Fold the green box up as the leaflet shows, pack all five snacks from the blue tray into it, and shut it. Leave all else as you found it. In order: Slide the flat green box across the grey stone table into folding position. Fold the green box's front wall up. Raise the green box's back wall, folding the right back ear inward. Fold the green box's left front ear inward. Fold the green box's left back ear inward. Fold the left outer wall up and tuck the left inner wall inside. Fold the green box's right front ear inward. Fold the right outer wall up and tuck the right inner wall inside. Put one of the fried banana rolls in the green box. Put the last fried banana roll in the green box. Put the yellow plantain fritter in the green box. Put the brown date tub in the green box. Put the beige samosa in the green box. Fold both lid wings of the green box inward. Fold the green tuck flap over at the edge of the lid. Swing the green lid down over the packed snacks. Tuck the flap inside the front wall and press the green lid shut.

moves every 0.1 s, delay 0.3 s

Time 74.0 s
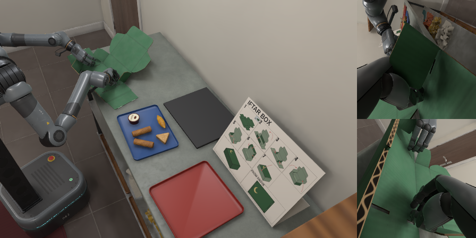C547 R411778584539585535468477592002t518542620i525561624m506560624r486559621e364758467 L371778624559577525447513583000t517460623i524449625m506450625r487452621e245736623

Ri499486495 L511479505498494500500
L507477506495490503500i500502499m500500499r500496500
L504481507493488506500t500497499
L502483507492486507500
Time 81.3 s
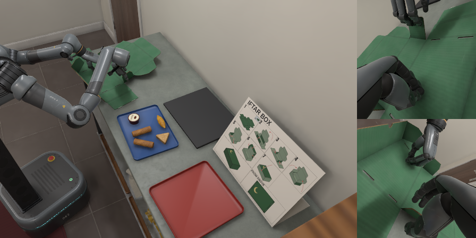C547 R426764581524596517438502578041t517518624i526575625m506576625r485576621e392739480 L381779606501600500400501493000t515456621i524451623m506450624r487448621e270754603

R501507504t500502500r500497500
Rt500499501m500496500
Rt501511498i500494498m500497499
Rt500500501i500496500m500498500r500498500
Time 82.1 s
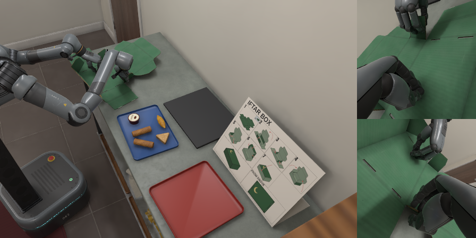C547 R427771583524596516437503578015t517532623i525562625m506565624r486565621e391740483 L381779606501600500400501493000t515456621i524451623m506450624r487448621e270754603

Ri500500499m500495500r500495500
Rt501509498i499493498m500499499r501494500
Rt502523492i499486495m500496497
Rt504533485i498480492m500492495r500495498
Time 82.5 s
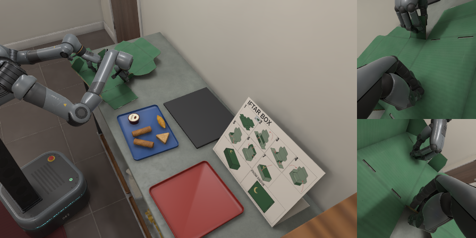C547 R427771583524596516437502578011t517532623i525560625m506560625r486558621e391740483 L381779606501600500400501493000t515456621i524451623m506450624r487448621e270754603

Rt504529486i498478490m500490495r501491496
Rt504524488r501490496
Rr501491496
hold
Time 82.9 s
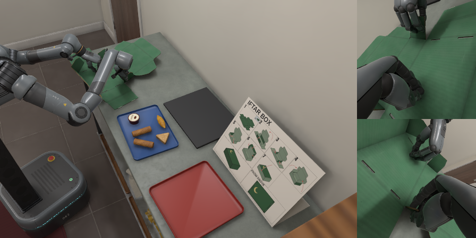C547 R426771584524596517437502578001t517541621i524558625m506559624r487557622e391740483 L381779606501600500400501493000t515456621i524451624m506450624r487448621e270754603

R504504498
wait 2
R499505497503501494500 Lt506474486i499515492m500508496
R494505496508501488500 Lt504481491i499511495m500505497
R492505496510501486500
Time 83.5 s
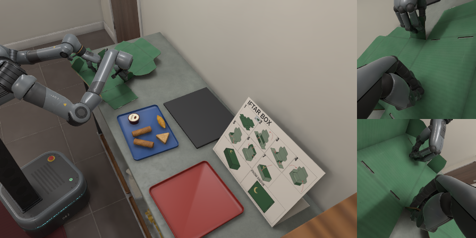C547 R426771584523596518436501577000t517541621i524558625m506559623r487556621e391740483 L381779606501600500400501493000t515456621i524451624m506450624r487448621e270754603

R491506497510501486500 Lt506472484i499517491m500509495
R489507497510502487500
R486509496511504490500 Lt507471484i499518491
R484511496511507495500t505524489m500494498 Lt507472485
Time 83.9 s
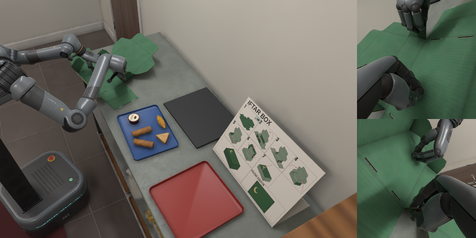C547 R424771583538588529437501578000t516541621i524556624m506557623r487555621e385745473 L381779606501600500400501493000t515456621i524451624m506449624r487448621e270754603

R483514495510510500500
R485515496508513506500t506526488i499485492m500496498
R488516498506514510500
R491516500503512512500t510528487i499489495r501491496 Lt505478489i499513494m500507497
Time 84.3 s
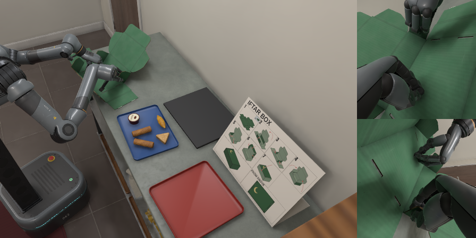C547 R418772582552576539443496582000t515540622i524553623m506555622r487556621e373752464 L381779606501600500400501493000t514455621i524452624m506449624r487448621e270754603

R492516500499511514500m500497499e481512510 Lt504485493i499508496m500505498
R494516501496510516500t512527487r501489495e488510514 Lt503493497i500504499m500502500
R495515502495508515500i499488494 Lt502501500i500499501m500499501
R497511501496504510500i499487493m500495498 Lt501502500i500497501
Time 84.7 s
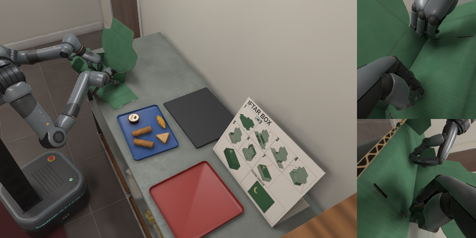C547 R413776582549579537459483590000t512540622i524551622m506555622r486559621e362758466 L381779606501600500400501493000t514456621i524451624m506449624r487448621e270754603

Rt508528486i499486493r500495498 Lt503489495i500504498m500502499
R497512498498501503500 Lt505476489i499512494m500506497
Lt506469484i499516491m500508496
hold
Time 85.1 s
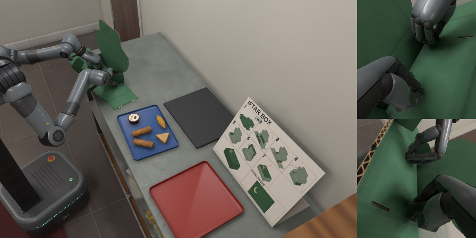C547 R412778582540587530469481593000t513540622i524552623m506556623r486558621e362759470 L381779606501600500400501493000t514459622i524452624m506450624r487448621e270754603

Rt508525488i499487494r500495498 Lm500509495
Rt507521490i499490495m500497498r500496499
R498513499t507518492i499491496m500497499 Li499517491
R497514499t507516494i499492497m500498499r500497499 Lt507472485
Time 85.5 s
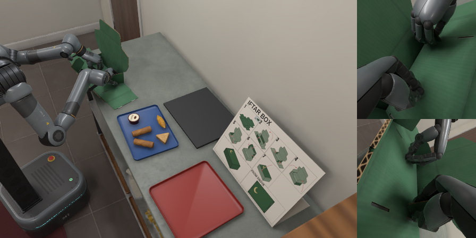C547 R412778582540587530470481594000t512541621i524553623m506557623r486560621e362760470 L381779606501600500400501493000t514455621i524451623m506450624r487448621e270754603

Rt506514494i499493497r500496499
Rt506513495i500494497m500498499 Lt505479490i499513494m500507497
Rt506512496i500494498 Lt504486494i499508496m500504498
R497514499m500499500 Lt503494497i500504499m500502500
Rt506511496i500495498 Lt502501500i500499501m500499501
Lt501503500i500497501m500498501
Lt501502500
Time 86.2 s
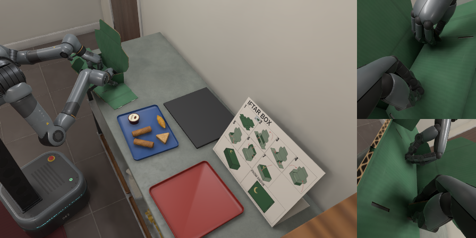C547 R412778582540587530471481594000t513540622i524552623m506557623r486560621e362760470 L381779606501600500400501493000t514456621i524451624m506449624r487448621e270754603

L499507501
R497514499 L499492501
L497475501500498501500m500499501
L490461504500494499500
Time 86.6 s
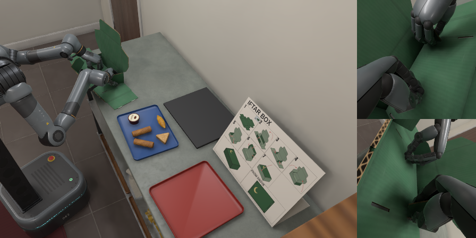C547 R412778582540587530471481594000t513540621i524553623m506557623r486560621e362760470 L381779606501600500400501493000t514460621i524451624m506449624r487448621e270754603

L480460507500489497500t501488495i499507497m500505498
L474463509501486497500t503476488i499514493m500508495
L470466510501484497500t504474486i499516492m500509495
L465474512501483496500t503483492i499510496m500506497
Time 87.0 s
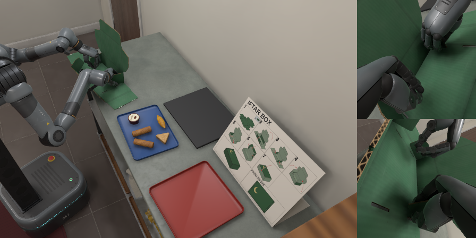C547 R412778582539587530470481594000t513540621i524553622m506557623r486560621e362760470 L376765608503600501401503484000t515459621i524449624m506448625r487448621e269753605

L460485514501484496500t502492496i500505498m500504498
L456496516502485496500t501500500i500501500m500502500
L455506517502487496500t501506501i500497501m500500501
L463518515502489497500t500505501
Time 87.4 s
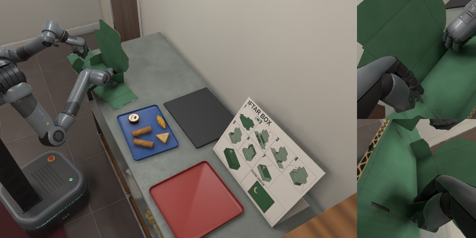C547 R412778582539587530470481594000t513540621i524553622m506557623r486560621e362760470 L361754613509600504408509461000t514455619i524450624m506448625r487448621e259756603

L475527511501492498500t500503501
L493533505t501495499i500503499m500502499
L509533500500500501500t503481493i499512495m500506496
L525518495499504502500t505471486i499518491m500510494
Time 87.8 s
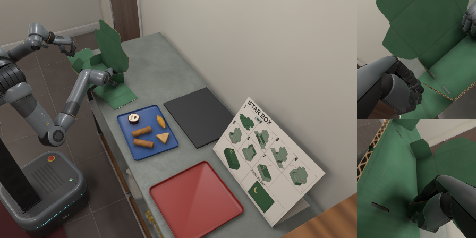C547 R412778582540587530470481594000t513540621i524553622m506557623r486560621e362760470 L345760619513599508417515447000t514461621i524447625m506448626r487448621e240759595

L536502489498506503500t504478490i499514494m500507496
L536496482498504505500t503488494i499508496m500505497
L531498474497502506500t502496498i500504499m500503499
L519503469496502507500t501504501i500499501m500501500
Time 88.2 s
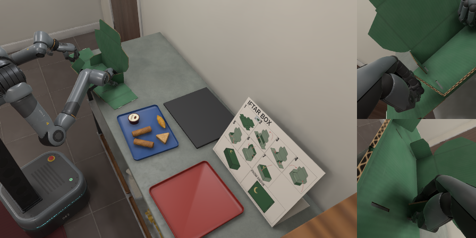C547 R412778582540587530470481594000t513540621i524553622m506557623r486560621e362760470 L354768616511599506414513450000t514454619i524450624m506448625r487448621e246760595

L509507466496503507500t500506501i500498501m500500501
L499510471498503504500m500500499
L494509480t501498500i500503499m500502499
L499501501t503486496i499509496m500505497
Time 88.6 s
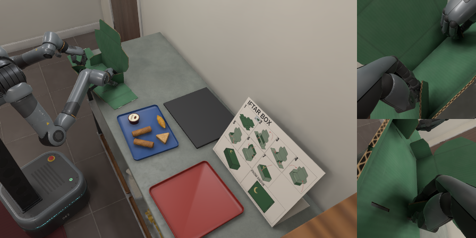C547 R412778582539587530470481594000t513540621i524553622m506557623r486560621e362760470 L362768603501600501412501453000t514458620i524448625m506448626r487448621e259760595

L505492521t504477490i499515493m500508496
L504488531499501501500t505473487i499517491m500510495
L499487531499502500500t506473486i499518491m500510494
L492484528500505499500m500511494
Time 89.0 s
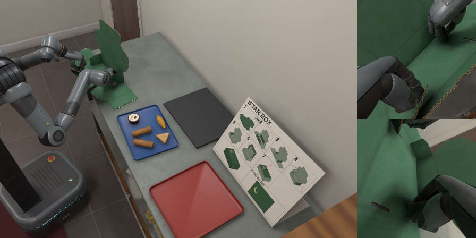C547 R412778582539587530470481594000t513540621i524553622m506557623r486560621e362760470 L362769602500600501411501454000t514455620i524450624m506448625r487448621e259760595

L488481524501509498500
L488480517502512496500t505482491i499514493m500509495
L489481511501515494500t504486493i499511495m500507496
L490486511500515492500t503497497i500502498m500499498r499494501
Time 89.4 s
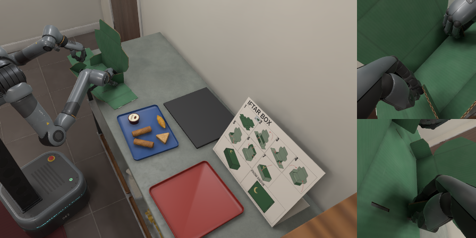C547 R412778582539587530470481594000t513540621i524553622m506557623r486560621e362760470 L359761614502600500408502462000t514453620i524450624m506447625r487448621e257757600

L490493514500515491500t500517502i501485502m500487501r498483501
L489498517499514490500t498531503i503472503m500477501r498478501
L489500518498514489500t498530503i503472502m500482500r499485499
L490501517498514489500t501518501i501486499m500487499r499491499
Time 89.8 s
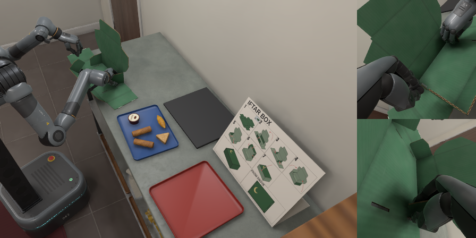C547 R412778582539587530470481594000t513540621i524553622m506557623r486560621e362760470 L354755619513599500402513483000t515456619i524446624m506443625r486442622e249756603

L490501518499513489500t503506500r500495499
L490501518499513489500m500497500
L490501518498514489500
L490502518498514489500t501500501
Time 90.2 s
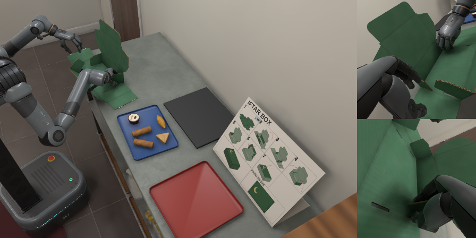C547 R412778582539587530470481594000t513540621i524553622m506557623r486560621e362760470 L350755626529595494404529503046t515484622i526422626m506423625r485425621e239755602

L490502518498513489500i500501500
L490502519498514489500t501499501m500501500
L491503519499514489500i500501499
L492511519499512490500
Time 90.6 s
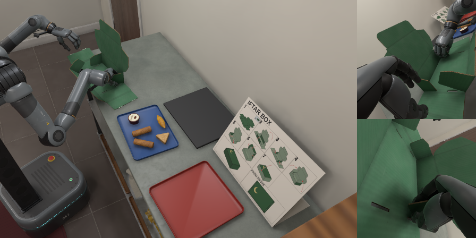C547 R412778582539587530470481594000t513540621i524553622m506557623r486560621e362760470 L345755633543589485414545522046t516485623i526422625m506422625r485423621e236753603

L492521519499509493500
L494529517499506496500
L496531514
L499521508
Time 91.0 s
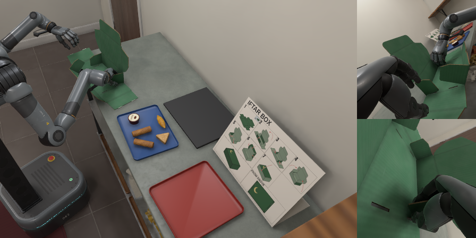C547 R412778582539587530470481594000t513540621i524553622m506557623r486560621e362760470 L341759641552582475427558535044t517484624i526423624m506423625r485423621e239753604

L500508503
hold
hold
hold
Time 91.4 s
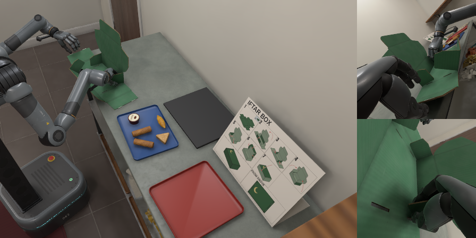C547 R412778582539587530470481594000t513540621i524553622m506557623r486560621e362760470 L340767644553581473428559537044t517484624i526423624m506423625r485423621e241753605

hold
hold
L500500501
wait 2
L501501501
hold
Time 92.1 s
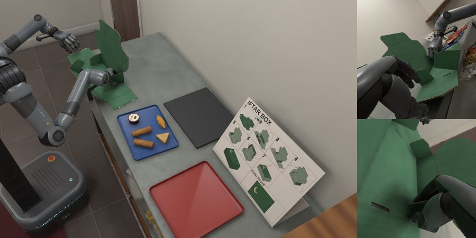C547 R412778582539587530470481594000t513540621i524553622m506557623r486560621e362760470 L340767644553581473428559537044t517484624i526423624m506423625r485423621e240753605

L503506499
L506515496
L510518492
L513513488
L515505486
L515498485500502500500
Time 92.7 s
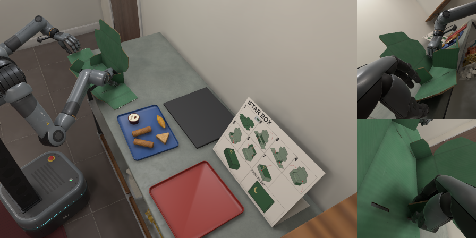C547 R412778582539587530470481594000t513540621i524553622m506557623r486560621e362760470 L341771643553581473428559537044t517484624i526423624m506423625r485423621e241754603

L515489486500504500500
L516478487500506501500
L517472488501508501500
L517471487501508502500t500499500
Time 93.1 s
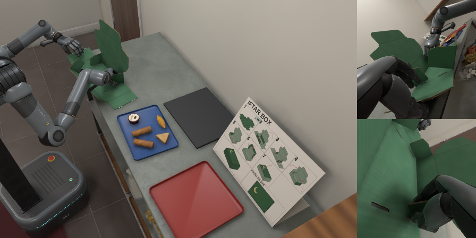C547 R412778582539587530470481594000t513540621i524553622m506557623r486560621e362760470 L347772637552581472429559538044t517484624i526423624m506423625r485423621e244755602

L518472485501508503500
L520475483502507503500t500497500
L523479480503507503500
L524483477503507504500
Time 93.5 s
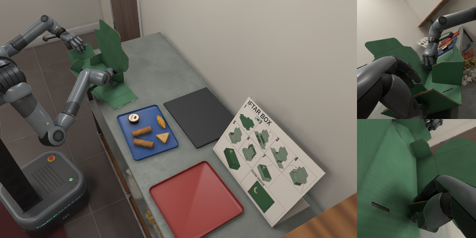C547 R412778582539587530470481594000t513540621i524553622m506557623r486560621e362760470 L354760631547582468432557547046t517485624i526423624m506423625r485423621e250752608

L525487476504507505500t500496500
L526491475504507505500
L516495486503504503500t500497499
L496498507501497500500
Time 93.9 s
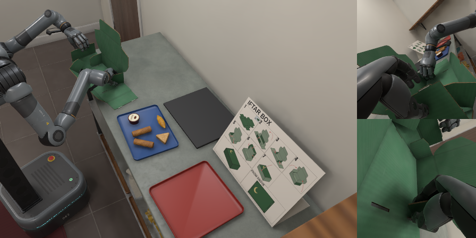C547 R412778582540587530471481594000t513540621i524553622m506557623r486560621e362760470 L363751622538586467434550556045t517485624i526423624m506423625r485423621e259748613

L481500522499493499500
L476501526498492498500
L477501525498492498500
L478500525499491499500
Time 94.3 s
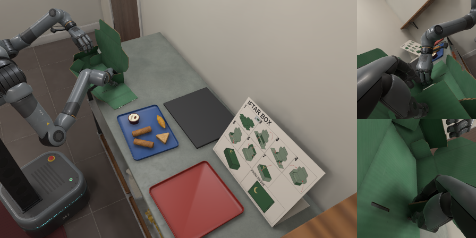C547 R412778582539587530470481594000t513540621i524553622m506557623r486560621e362760470 L365749619535589470434546559043t517482623i526423624m506423625r485423621e259747614

L478501524499490499500t500506501i500495501m500494500r499494500
L477502522498489499500t500513501i501489501m500489500r499489500
L478503518497486500500t500517500i501485500m500484499r499484500
L482504511497484501500t500518500i502484500m500483500r499485500
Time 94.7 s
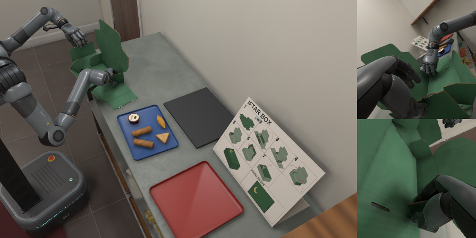C547 R412778582539587530470481594000t513540621i524553622m506557623r486560621e362760470 L355749630541587473428549549043t517482623i526423624m506423625r485423621e249749612

L484504506497482501500t500518499i501486500m500483500r499486500
L485504504497482501500t500514498i501490499m500486500r499487500
L485505504497482501500i501493498r499491500
L485505505497482501500
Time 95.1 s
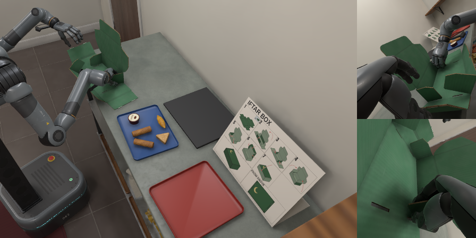C547 R412778582539587530470481594000t513540621i524553622m506557623r486560621e362760470 L346750637546586479419551530083t516503624i528404625m506404625r483404621e238752606

L485505505497482501500
L486505504497482502500
L486505504497482502500
L486505504497482501500
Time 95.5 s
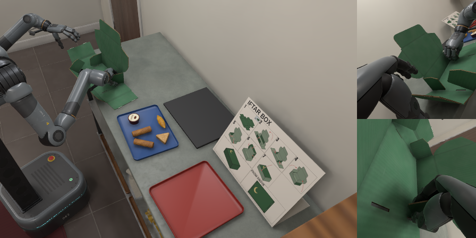C547 R412778582539587530470481594000t513540621i524553622m506557623r486560621e362760470 L339752639549586489414550504096t516513622i529395623m506393625r482393621e228755596

L485505504497482501500e495509470
L485505504497482501500
L486505504497482501500
L486505504497482502500
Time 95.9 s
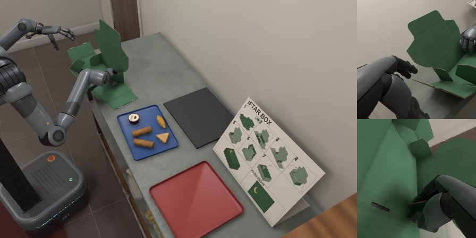C547 R412778582539587530470481594000t513540621i524553622m506557623r486560621e362760470 L332753641550587498415548478096t516513622i529394623m506393625r482393621e224758584

L489504504498486502500
L496502502499493501500
hold
hold
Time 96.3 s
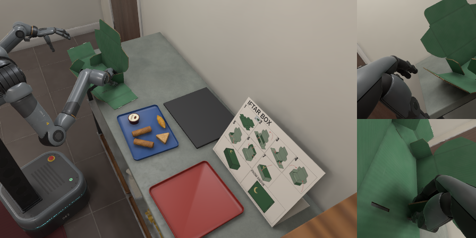C547 R412778582539587530470481594000t513540621i524553622m506557623r486560621e362760470 L325755642547588507424545453096t516513622i529394623m506393625r482393621e224761573

L501515497496494501500
L501529492491488502500
L502534490489486502500
L503532489489485502500e513504470
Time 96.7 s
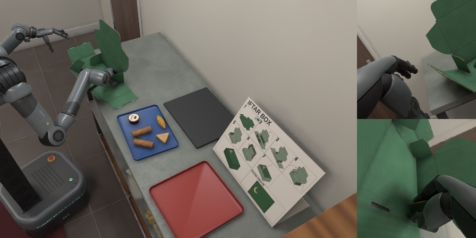C547 R412778582539587530470481594000t513540621i524553622m506557623r486560621e362760470 L324756643547588509426544449096t516513622i529394623m506393625r482393621e226761569

L510524482493484502500e510502473
L518514475497485502500e510501475
L524503470501486500500e511500475
L526497469504488498500e508498477
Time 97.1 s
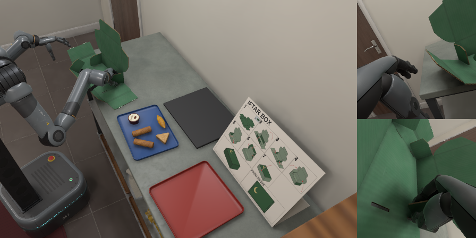C547 R412778582539587530470481594000t513540621i524553622m506557623r486560621e362760470 L325770637543590504439533428096t516513622i529394623m506393625r482393621e231763556

L525492470507492492500e500495479
L523489472509495487500e493493479
L522490473511497486500e493491476
L521492473513499486500e497491474
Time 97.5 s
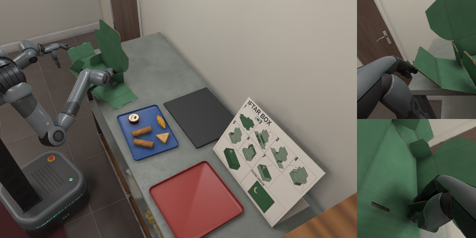C547 R412778582539587530470481594000t513540621i524553622m506557623r486560621e362760470 L335770625543589515455536418096t516513622i529394623m506393625r482393621e234763546

L521495472512501488500e499492477
L520498474510502490500e498495487
L513500485506502494500
L505502495
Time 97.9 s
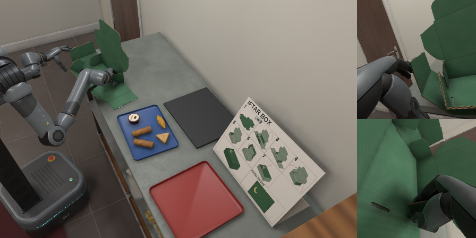C547 R412778582539587530470481594000t513540621i524553622m506557623r486560621e362760470 L344765613558575532468557424096t516513622i529394623m506393625r482393621e233759535

hold
L501501502500501500500i500501500
L501501502i500502500
L502500502i500503501
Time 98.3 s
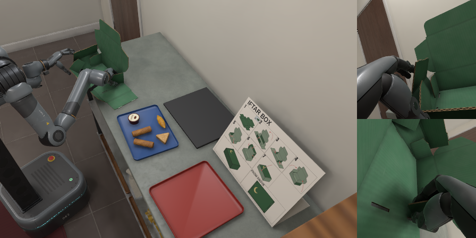C547 R412778582539587530470481594000t513540621i524553622m506557623r486560621e362760470 L349764608564568536472565429096t516513622i529393623m506393625r482393621e233758534

L511497506500500504500i500504501e509508514
L521495510499501508500i499506502e518515531
L526496511500503510500i499506502e520517542
L525497510502504511500t501499500i499506502e517514547
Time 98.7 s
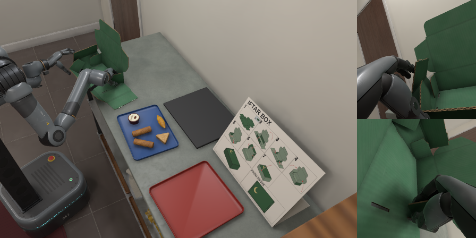C547 R412778582539587530470481594000t513540621i524553622m506557623r486560621e362760470 L349764608564568536471565429096t516513622i529395623m506393625r482393621e234760536

L519498504506506512500i499505501e509510552
L514499499509508513500t501498501i500505501e502505553
L512500496509510512500i500504501e501501545
L511500496507513511500t502497501i500504501
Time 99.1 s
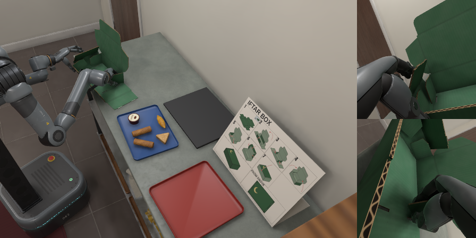C547 R412778582539587530470481594000t513540621i524553622m506557623r486560621e362760470 L359762612555576534459561432096t516515621i528401625m506393625r482393621e240766556

L510501497504515510500t502496502
L508502498501515510500t502495502i500501500
L507504501497514511500
L506505503494513512500t501495502i500499500
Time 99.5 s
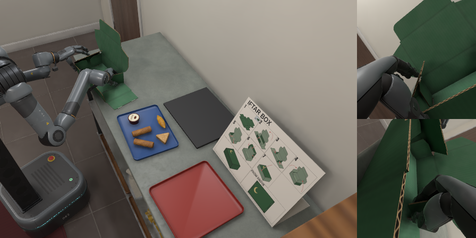C547 R412778582539587530470481594000t513540621i524553622m506557623r486560621e362760470 L363762610547581535438559449096t517515621i528406626m506393625r482393621e241765574

L505506504493513512500
L503506505493513511500t499496501i500499500
L499505507493515509500t498496501i500498500
L496504508494517506500t498499500i500501500m500503500r500503500
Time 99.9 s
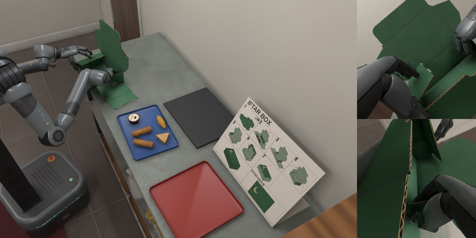C547 R412778582539587530470481594000t513540621i524553622m506557623r486560621e362760470 L365764610540589522420545461096t519513622i528405626m506393625r482393621e243762589

L495503508496517504500t498501500i500499500m500505500r500505500
L495502508497517504500i500500499m500505500
L497502507497515504500t499501500m500505500r500504500
L500503507498513503500t500493502i500503500m500503500r500503500
